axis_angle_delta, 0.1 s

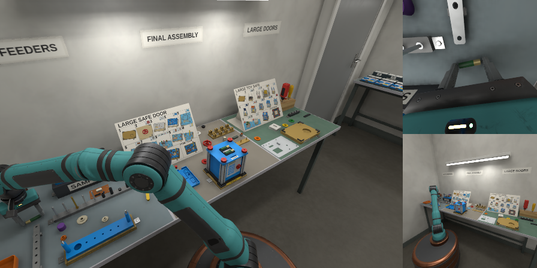R 742 539 19, 0 0 -100, 4 100 0, 57. Base. Camera -91 412 771, 57 -60 -56, -72 -69 1

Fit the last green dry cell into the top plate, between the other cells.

position: 0.0 0.0 0.0; rotation: -0.70 0.71 0.00 0.2; gripper: 3.9
base: 0.0 0.0 0.0
